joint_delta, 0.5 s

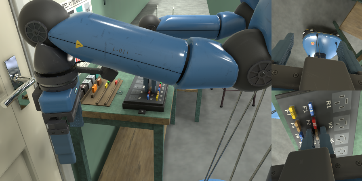R joints 0 -12 105 0 -93 -75, 363 -215 866, 1 0 -100, 97 -26 0, 16. L joints -5 21 87 0 -109 5, 558 172 988, 0 0 -100, 0 -100 0, 94. Torso joints 805. Base. Camera 438 538 1303, -2 -86 -51, -100 5 -4

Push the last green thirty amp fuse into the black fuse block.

R529534510500456471500 L500502497500501500500 B500500500
